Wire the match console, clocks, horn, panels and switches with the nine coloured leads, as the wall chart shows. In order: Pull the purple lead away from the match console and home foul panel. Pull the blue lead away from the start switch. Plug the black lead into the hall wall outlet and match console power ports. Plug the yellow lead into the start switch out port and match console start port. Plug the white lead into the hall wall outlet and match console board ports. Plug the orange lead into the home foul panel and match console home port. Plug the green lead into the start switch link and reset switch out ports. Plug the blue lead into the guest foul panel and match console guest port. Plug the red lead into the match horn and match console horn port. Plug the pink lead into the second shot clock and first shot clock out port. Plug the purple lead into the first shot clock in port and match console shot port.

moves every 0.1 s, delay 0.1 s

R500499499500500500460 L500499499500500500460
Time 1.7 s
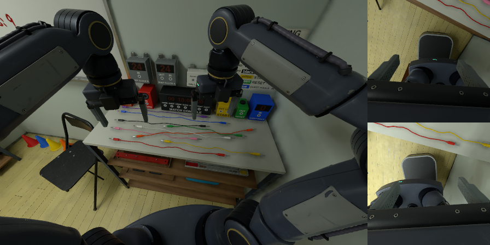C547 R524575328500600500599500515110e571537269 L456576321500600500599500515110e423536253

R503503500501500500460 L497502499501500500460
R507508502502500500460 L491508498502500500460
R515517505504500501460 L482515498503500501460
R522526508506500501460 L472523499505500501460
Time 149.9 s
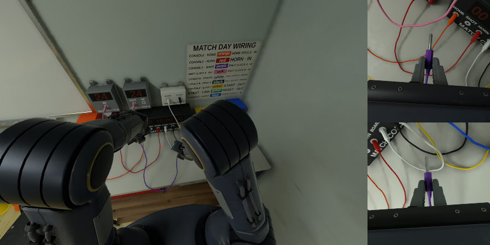C547 R492660350477583550589539476014e513543281 L442638352474591533579500562014e464538269

R452497525501487505500 L504483525500515500500
R452497526501487505500 L504483526500515500500
R453498525500487505500 L504483528501515500500
R454498525500487505500 L503483531501515500500
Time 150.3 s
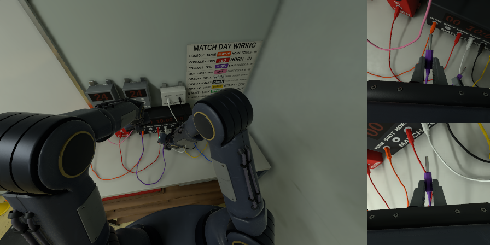C547 R471660361461581545589546494014e519547297 L444631364483591538591500542014e455538272

R455498525500487505500e533533556 L503484532500514500500
R458500524500488504500e530541554 L502486532500512500500
R470507521500492504500e518539542 L501489530500510500500
R481514517500495503500 L500493527500508500500
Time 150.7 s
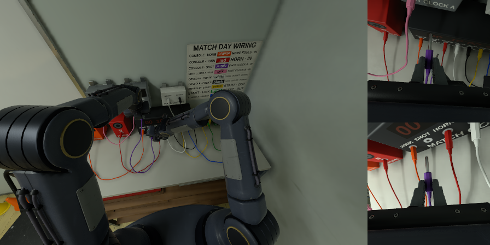C547 R452660372449578537585551510014e532560319 L445624378490591541597500523014e450541280

R490520514 L499496524501506500500
R497523511 L499500520501503500500
R500519508 L499501514
R500512504 L499501509
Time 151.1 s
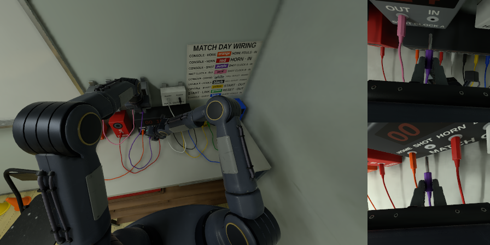C547 R448669378446577535584553512014e532572329 L445624388493591541599500515014e448546288

R500505501
L500499500
hold
hold
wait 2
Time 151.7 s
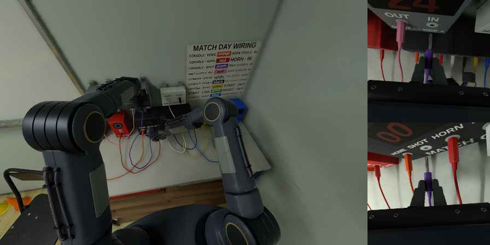C547 R448671379447577535584553512014e531575330 L444624390493591542599500516014e448547290

R501499499
L501499498
R501499498
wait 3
R500500502 L500499501
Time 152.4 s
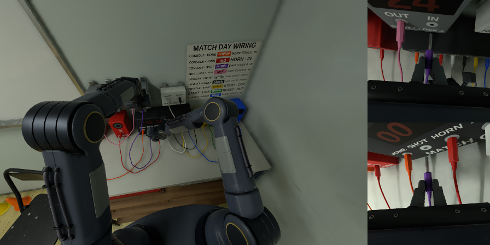C547 R448671379447577535584553512014e531574330 L445624390493591542599500516014e448547290

R500500505500499500500 L500499504499501500500
R499499508 L500499506
R499499511 L499499507
R498500512 L499499509
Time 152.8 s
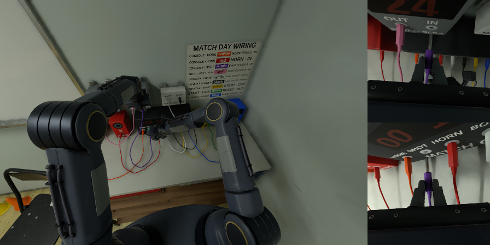C547 R448671382446577534584553513014e533577332 L444624392494591541599500515014e448548292

R498499514 L498499510
R498499517 L498500511
R498499518 L498499514
R498499517 L498499515
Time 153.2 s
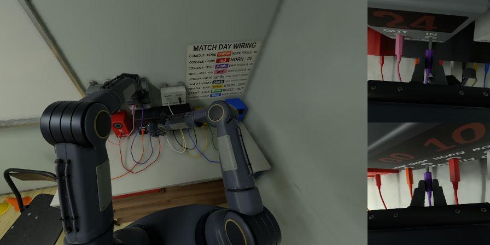C547 R446671388446577534584553513014e536584336 L444624397494591541599500515014e448551296

R498499518 L497499517
R498499515 L497499517
L497499516
R499499510503501501500 L498499512502500500500
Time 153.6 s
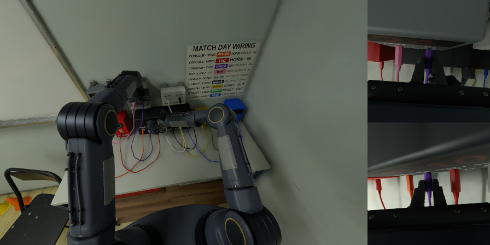C546 R446671392446578533584552513014e536589339 L442624403494592539599500515014e448557303

hold
hold
R500499504 L499499504
R501499498 L500499498
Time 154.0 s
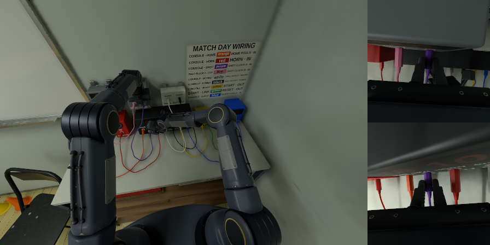C546 R446671393446578533584552513014e536588339 L442624403494592538599500515014e448557305

R501499497 L501499497
hold
hold
R502499499500500500514 L501499498501500500514
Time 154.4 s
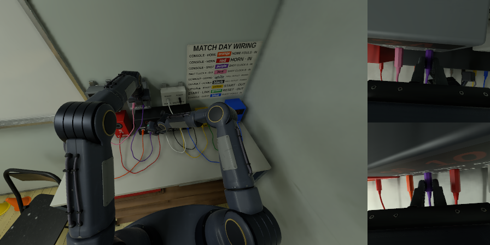C547 R446671390446577534584553514014e536586336 L443624401494591540599500515014e448555300

hold
L501498498500500500500
R501498498
hold
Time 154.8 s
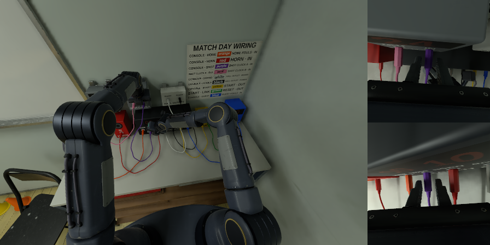C547 R446671390446577534584553514028e536586336 L443624401494591541599500515028e448554300

R502496496 L500496497
R505491493 L501490493
R508482488 L502480486
R512475482e512476489 L501474480
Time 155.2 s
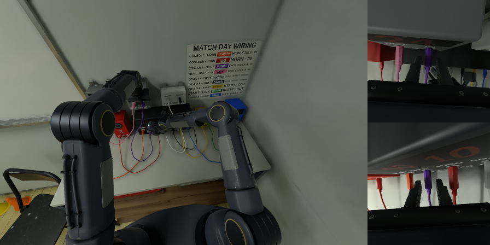C547 R447670389446577534584553513028e537583335 L443622400494591541599500515028e448553298

R518474476501500499500e515470484 L495478474501500500500
R525478472501501498500 L487487469502500500500
R533486471501501497500 L477499465
R541491470501500496500 L469509462501500500500
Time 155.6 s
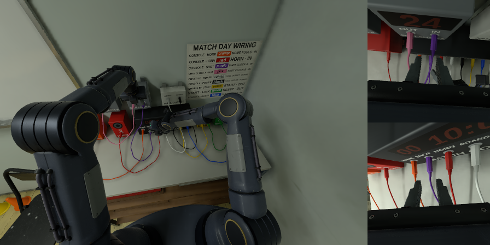C547 R455659380447577536584552514028e542569328 L440613390494591542599500515028e445545287

R545495470501500495500 L467515462501500501500
R546496470501500494500 L467516462502500501500
R547495470501500494500 L466517462
R546495470502501495500 L466516462501500500500
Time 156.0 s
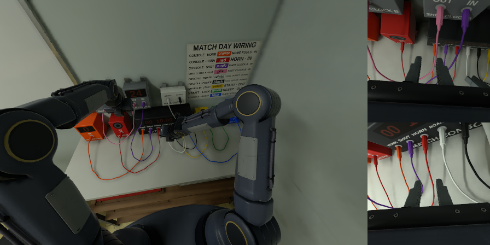C547 R474656367453580537588546514028e549554314 L426619373493589544599500515028e436539274

R546496470502501495500 L466516463501500500500
R547495470501500494500 L465516461501500500500
R549495475501500494500 L466516462501500500500
R550496482502500494500 L467516463502500501500
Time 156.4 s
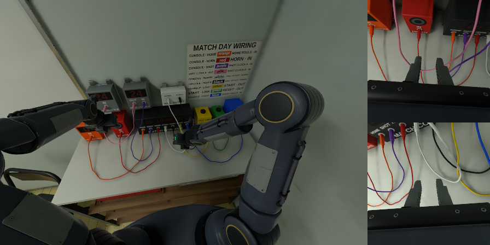C547 R494654354459582540591538514028e555543299 L411626358494589546599500515028e427537262

R552495491502500493500 L466517462
R554494497502501493500 L466517461501500500500
R556494501502501493500 L467516462501500500500
R555493503502500493500 L467516463501500501500
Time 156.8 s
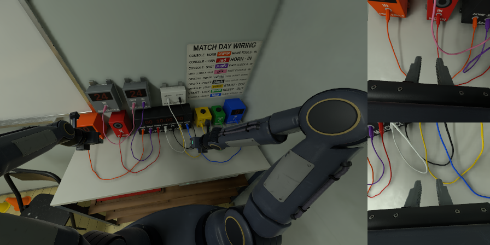C547 R517651349467584542595529514028e571542288 L396634341493587548599500514028e420538252

R556493504502500493500 L467516464502500501500
R557493504503500492500 L469514466
R556493503503500492500 L477510474
R557492503502500493500 L485507483
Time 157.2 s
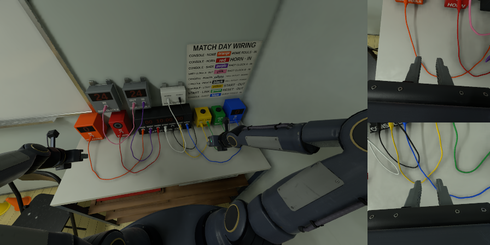C547 R540648351476586545597519515028e580542276 L381641326493586550599500515028e417538247

R557492503502500493500 L494504492500500500500
R556493503503500493500
R555493502503501493500
R549493502502500493500 L500499499
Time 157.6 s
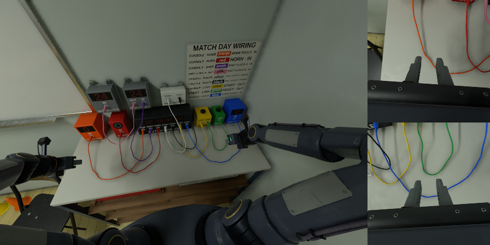C547 R565645352485586549598508515028e580540268 L377643322493586550599499515028e416539247

R538495501501500495500
R525497500501500497500
R512498499501500498500
hold
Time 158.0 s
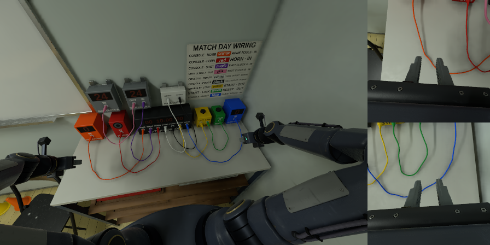C547 R581643353491586550599501515028e579540266 L377643322493586550599500515028e416539247

R500499499
hold
hold
hold
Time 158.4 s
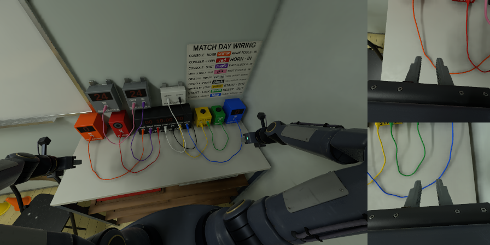C547 R582643353492586551599500515028e579540266 L377643322493586550599500515028e416539247

hold
hold
hold
hold
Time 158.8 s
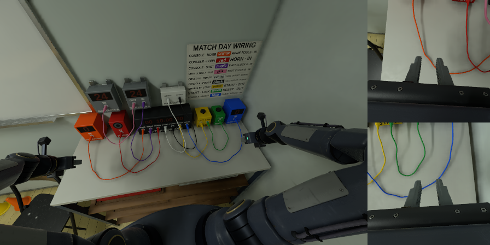C547 R582643353492586551599500515028e579540266 L377643322493586550599500515028e416539247

hold
hold
hold
hold
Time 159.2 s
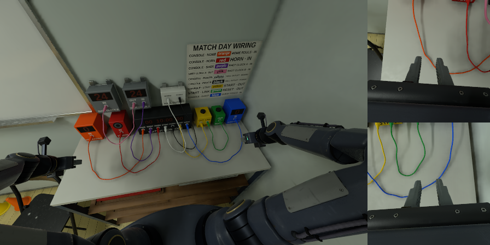C547 R582643353492586551599500515028e579540266 L377643322493586550599500515028e416539247

done
